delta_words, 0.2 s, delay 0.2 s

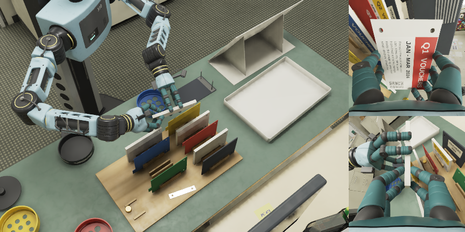R -66 1051 750, 64 51 57, 37 45 -81, 7, tips 19 -10 131, 19 13 132, -19 13 131, -19 -11 131. L 1 1072 795, 36 46 -81, 3 -88 -48, 99, tips 19 57 132, 19 -58 132, -19 -58 132, -19 57 132. Base. Camera 1297, 0 81 58, 100 0 0

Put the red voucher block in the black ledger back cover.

R left 7 up 8 near 30 tipnear 5 ccw 3 tipright 1 open 7t500494500i500503500m500504500r500495500 L right 10 down 12 away 28 tipaway 5 ccw 2 tipleft 4 close 15t500476502i500539501m500539501r500463500 B500500500
